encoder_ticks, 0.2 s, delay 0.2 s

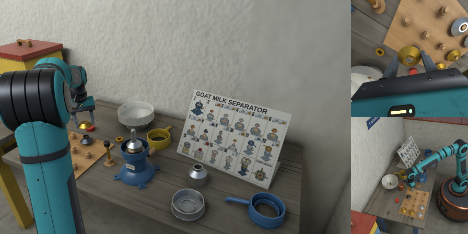R joints -38 12 98 0 70 -7, 616 437 129, 0 0 -100, -71 71 0, 57. Camera -103 -331 724, 79 35 -50, 41 -91 0
1613,2190,3159,2048,2840,1971,57

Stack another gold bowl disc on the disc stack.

1684,2097,3210,2046,2885,1901,47
